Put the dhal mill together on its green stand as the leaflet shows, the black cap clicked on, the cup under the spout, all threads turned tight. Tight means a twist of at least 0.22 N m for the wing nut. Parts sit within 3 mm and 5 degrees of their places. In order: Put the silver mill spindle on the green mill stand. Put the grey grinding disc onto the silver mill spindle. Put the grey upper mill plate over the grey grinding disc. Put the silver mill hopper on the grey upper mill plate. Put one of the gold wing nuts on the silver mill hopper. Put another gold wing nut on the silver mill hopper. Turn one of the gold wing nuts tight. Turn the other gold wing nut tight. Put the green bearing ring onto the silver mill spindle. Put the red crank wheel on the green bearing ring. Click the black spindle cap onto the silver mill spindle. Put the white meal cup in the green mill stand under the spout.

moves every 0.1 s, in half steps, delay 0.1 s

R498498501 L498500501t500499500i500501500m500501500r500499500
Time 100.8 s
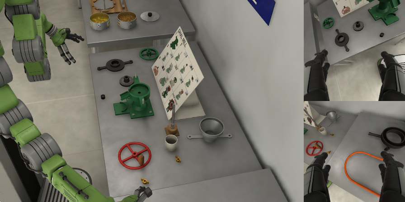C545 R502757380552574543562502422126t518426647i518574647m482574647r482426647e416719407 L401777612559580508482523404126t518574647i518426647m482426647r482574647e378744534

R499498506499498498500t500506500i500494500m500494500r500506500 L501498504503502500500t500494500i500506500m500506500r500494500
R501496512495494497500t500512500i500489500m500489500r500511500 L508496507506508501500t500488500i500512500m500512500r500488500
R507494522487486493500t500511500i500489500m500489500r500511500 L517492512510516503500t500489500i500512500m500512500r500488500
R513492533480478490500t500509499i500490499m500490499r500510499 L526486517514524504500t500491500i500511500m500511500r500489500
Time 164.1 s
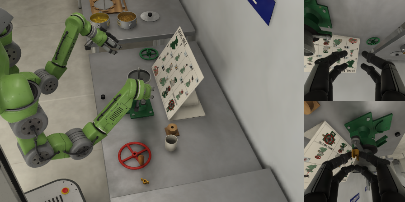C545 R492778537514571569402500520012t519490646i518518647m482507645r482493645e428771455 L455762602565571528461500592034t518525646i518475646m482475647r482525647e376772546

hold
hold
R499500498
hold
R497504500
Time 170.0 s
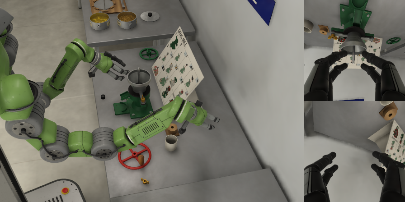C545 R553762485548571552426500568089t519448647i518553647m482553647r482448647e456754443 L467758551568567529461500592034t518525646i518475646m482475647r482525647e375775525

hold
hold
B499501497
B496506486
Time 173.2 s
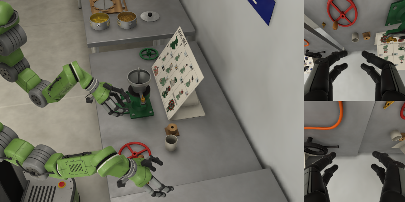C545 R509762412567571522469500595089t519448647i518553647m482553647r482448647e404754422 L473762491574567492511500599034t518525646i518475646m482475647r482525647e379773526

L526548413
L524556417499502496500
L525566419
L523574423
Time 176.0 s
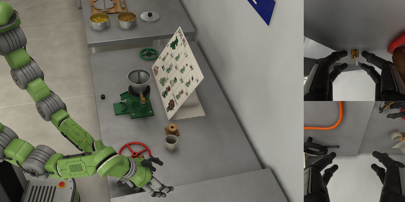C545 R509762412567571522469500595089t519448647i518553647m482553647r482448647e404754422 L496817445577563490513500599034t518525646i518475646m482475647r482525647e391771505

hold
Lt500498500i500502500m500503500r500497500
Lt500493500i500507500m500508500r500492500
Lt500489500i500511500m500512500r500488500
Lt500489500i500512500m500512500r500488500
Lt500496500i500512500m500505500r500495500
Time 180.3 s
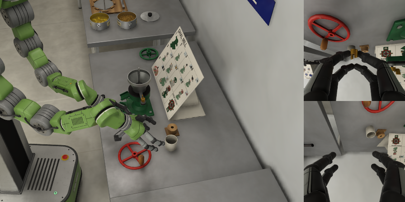C545 R502761469567571521471500596089t519448647i518553647m482553647r482448647e397754478 L473793514577563489515500599012t518512646i518484647m482494645r482506645e374777571

B494549498
B495539498
B496528499
B498515499
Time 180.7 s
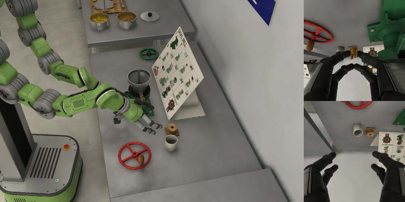C545 R500761482567571520471500596089t519448647i518553647m482553647r482448647e396754495 L472793528577563488515500599012t518512646i518484647m482494645r482506645e373777588

hold
hold
hold
hold
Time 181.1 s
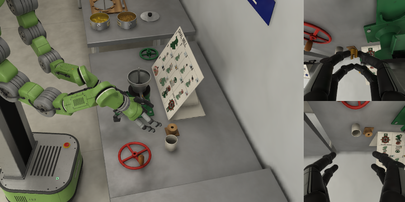C545 R501762482567571521471500596089t519448647i518553647m482553647r482448647e396754496 L472793527577563488515500599012t518512646i518484647m482494645r482506645e373777589

hold
hold
hold
hold
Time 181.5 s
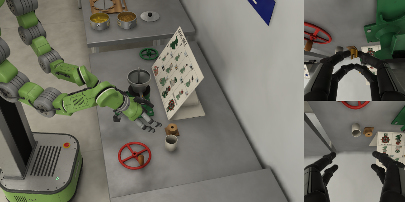C545 R500761483567571520471500596089t519448647i518553647m482553647r482448647e395754496 L471793528577563488515500599012t518512646i518484647m482494645r482506645e373777589

hold
hold
L490486510500506500500
L480470520500512500500
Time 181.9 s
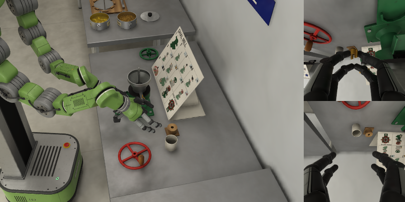C545 R500762482567571521471500596089t519448647i518553647m482553647r482448647e395754496 L471791529576563486518500598012t518512646i518484647m482494645r482506645e372777590

L469446535500520500500
L459430545500528500500t500493497m500505498r500495498
L451418551500534500500t500491496i500512496m500507497r500493497
L449416555500536500500t500490496i500514495m500509496r500491496
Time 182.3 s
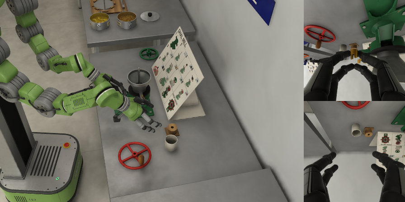C545 R500762482567571521471500596089t519448647i518553647m482553647r482448647e396754496 L462777537572563471537500593012t518512646i518484647m482494645r482506645e368778598

L453418557500536500500t500489495i500516494m500510495r500490495
L462424558498536501500t500488494i500518492m500512494r500488494
L471436561498536501500t500487494i500520491m500514493r500486493
L481450560500536500500
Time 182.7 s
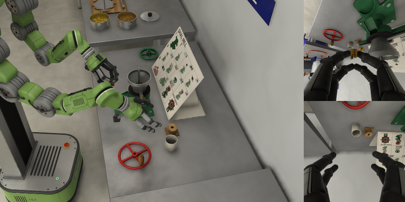C545 R500762482567571521471500596089t519448647i518553647m482553647r482448647e396754496 L455764547564562455557501582011t518511646i518484647m482494644r482505644e365776605

L495464562501538502500
L507476563501538502500
L521492565500536500500
L532506566500534500500
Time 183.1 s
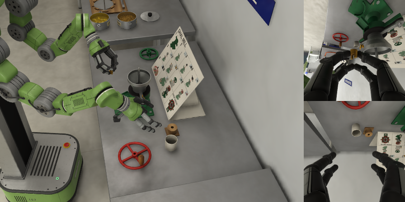C545 R500762482567571521471500596089t519448647i518553647m482553647r482448647e396754496 L456759559550563441576500565011t518511646i518484647m482494644r482505644e370773611

L546522568500534500500t500489495i500517493m500511495r500489495
L554532569500534500500t500488495i500519492m500512494r500488494
L563542570498534501500t500487494i500520491m500513493r500487493
L566546570500534500500
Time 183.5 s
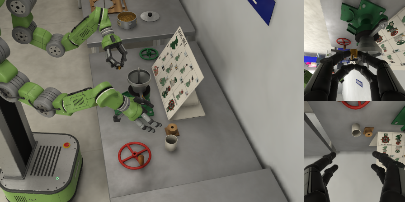C545 R500762482568571520471500596089t519448647i518553647m482553647r482448647e395754496 L466766572534563430590501544011t518511646i518484647m482494644r482505644e381770617

L565546563500532500500
L558542551500528500500
L545534528500520500500
L531526504502512499500
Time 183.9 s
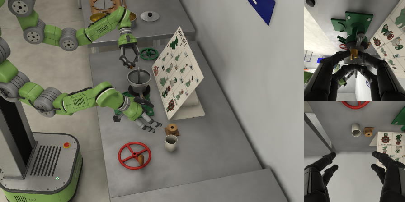C545 R501762483567571520471500596089t519448647i518553647m482553647r482448647e395754496 L478775582518562424597502525011t518511646i518484647m482494644r482505644e395764622

L519516488502506499500
L508508484
L501502489t500489495i500517493m500511495r500489495
Lt500493497i500511496m500505498r500495498
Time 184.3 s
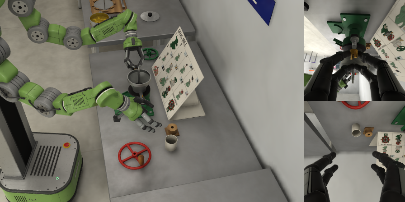C545 R500762482567571520471500596089t519448647i518553647m482553647r482448647e395754496 L481777580516563424598501522011t518512646i518484647m482494644r482506644e398763622

Lt500495498i500509497m500503499r500497499
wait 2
L498500501i500509497
L498504501
L497508500499500498500
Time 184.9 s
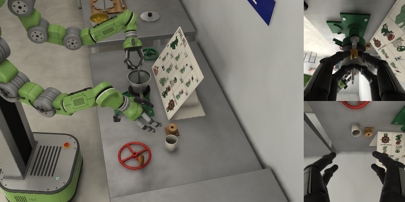C545 R500762482567571520471500596089t519448647i518553647m482553647r482448647e395754496 L481778580517563424597501522012t518512646i518484647m482494645r482506645e398764621

L497510500
L497512500
L498512501
L498514501
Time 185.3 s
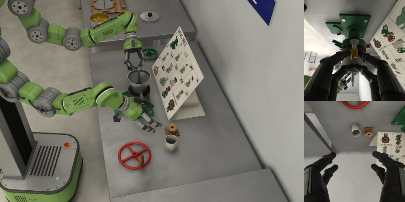C545 R500762482567571520471500596089t519448647i518553647m482553647r482448647e395754496 L481780579517562424597501522012t518512646i518484647m482494645r482506645e397765621

L498514501
L497512500
L497508500
Lt500493497i500510497m500505498r500495498
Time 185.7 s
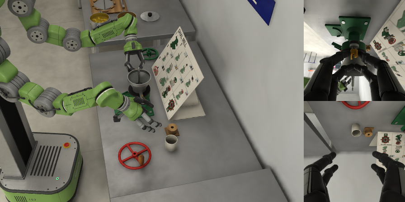C545 R500762482567571520471500596089t519448647i518553647m482553647r482448647e395754496 L481783579517562424597501522012t518512646i518484647m482494645r482506645e396766621

Lt500494497i500509497m500504498r500496498
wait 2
Lt500497499i500505498m500502499r500498499
Lt500500501i500501500m500500501r500500501
Lt500501500i500499500m500499500r500501500
Lt500501500i500498500m500498500r500502500
L498500501t500502500i500498500
Lt500503500i500497500m500497500r500503500
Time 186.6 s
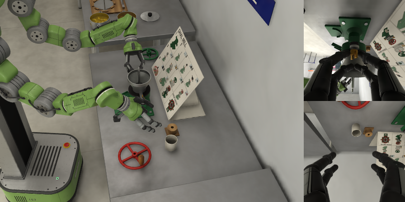C545 R500762482567571520471500596089t519448647i518553647m482553647r482448647e395754496 L481783579517562424597501522017t518515647i518482647m482491645r482508645e396766621

Lt500509500i500493500m500488501r500512501
Lm500487501r500514501
Li500497499m500489501
Lm500494501r500506501
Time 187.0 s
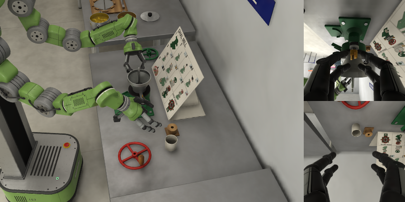C545 R500762482567571520471500596089t519448647i518553647m482553647r482448647e395754496 L481783579517562424597501522031t518523646i518476647m482479646r482521646e396766621

Lt500501500m500497501
Lr500502500
Lm500499500r500501500
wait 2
R497502512500498503500 L497492505
R494510528502498506500 L496486508
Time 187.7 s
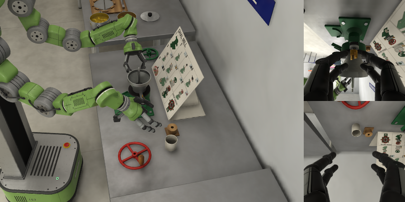C545 R500762483567571520471500596089t519448647i518553647m482553647r482448647e396754496 L481783579517562424597501522031t518524647i518477646m482477647r482523646e396766621

R490518549504496512500 L496480511500498500500
R488526566505494516500 L494478512501494502500t500503500i500497500m500497500r500503500
R487532581505492519500 L494480512501488504500t500508500i500491500m500491500r500509500
R485538588505492522500 L496484514501482507500t500513500i500486500m500486500r500514500
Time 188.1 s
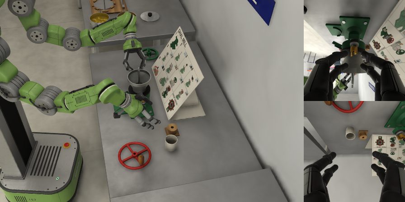C545 R499766493560576525468495595089t519448647i518553647m482553647r482448647e396754501 L481780581519563424597501525034t518525647i518475646m482475647r482525647e395765622

R485538588506492523500 L494490515502476509500t500516500i500483500m500483500r500517500
R485536588507490522500 L494490515503470510500t500518500i500482500m500482500r500518500
R487534584507492522500 L493496513503466513500t500516500i500483500m500483500r500517500
R488530575505492519500 L494496512503464513500
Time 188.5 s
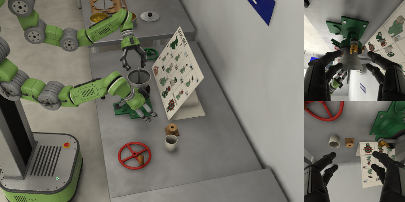C545 R495776514544584532464484592089t519448647i518553647m482553647r482448647e398753507 L480778585529566431589508546079t518548647i518453647m482453647r482547647e391767621

R491522556504494515500 L493498513503464513500
R493516539505496509500 L493498511503462513500
R495508519 L493500511503462513500
L495500509503462513500
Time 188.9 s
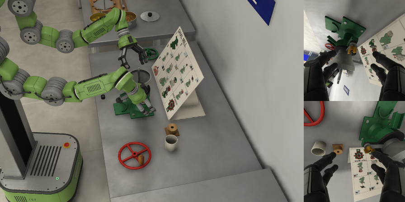C545 R494779522537586535463479590089t519448647i518553647m482553647r482448647e399753510 L480778587539570440575514565089t518553647i518447647m482447647r482553647e385769620

L494500512503464513500
L495500509503464513500
L495502509503462513500
L496502511503462513500
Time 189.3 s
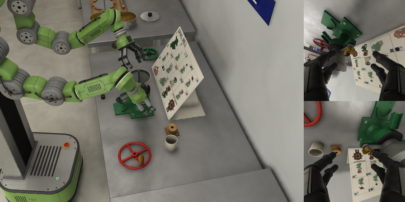C545 R494779523537586535463479590089t519448647i518553647m482553647r482448647e399753510 L479778590546575452554519582089t518553647i518447646m482447647r482553647e382769618

R497498500 L494500512504464515500e500498490
L494500512504464515500e503496490
L496500511503462513500e504496489
L496500511503462513500
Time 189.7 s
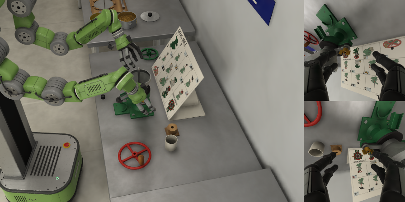C545 R494779522537586535463479590089t519448647i518553647m482553647r482448647e399753510 L479779593549580467528522593089t518553647i518447646m482447647r482553647e382768616

L495500509503464513500
L496500508504466512500
L498500507503474510500
L498500507502482506500
